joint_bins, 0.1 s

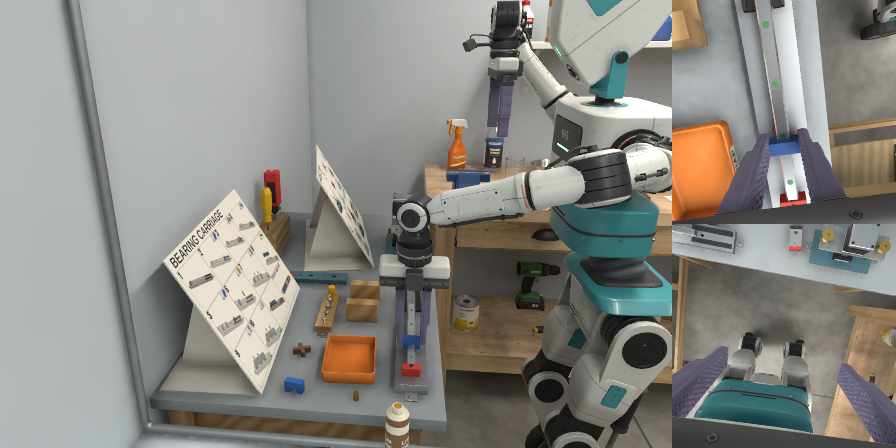R joints 141 20 -92 97 -41 98 -100, 303 -37 387, 0 0 -100, 0 -100 0, 128. L joints 104 54 -122 79 -77 71 109, 517 397 48, 0 0 -100, -100 3 0, 33. Torso joints 386. Base. Camera 566 1322 623, 10 -93 -34, -99 -10 -2

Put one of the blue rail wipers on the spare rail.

128 128 128 128 128 128 128 255 127 131 129 121 129 129 118 46 128 128 128 128
